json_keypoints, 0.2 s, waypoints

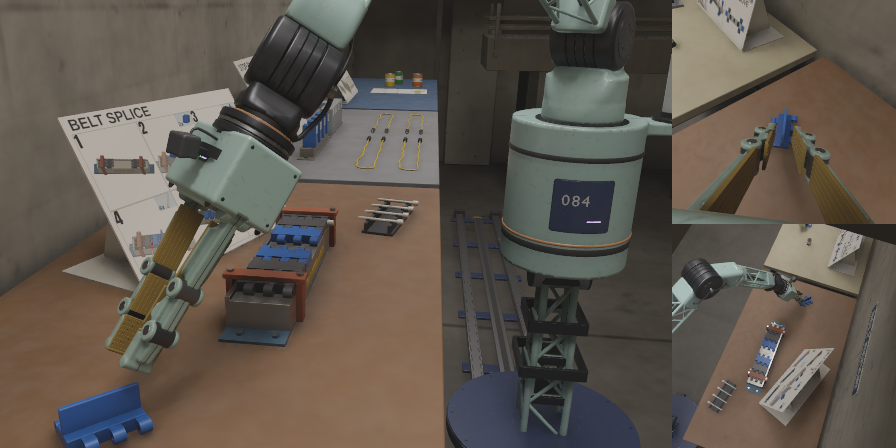R 958 -628 95, 43 -42 -80, -70 -71 0, 32. Base. Camera 1524 -334 433, -94 -14 -32, -14 99 0
{"arm": {"points": [906.3, -576.9, 191.1, 975.9, -609.3, 95.3, 939.5, -646.1, 95.3]}, "base": [0.0, 0.0, 0.000]}

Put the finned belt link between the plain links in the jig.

{"arm": {"points": [913.2, -584.7, 176.8, 983.1, -617.3, 81.3, 946.8, -654.2, 81.3]}}
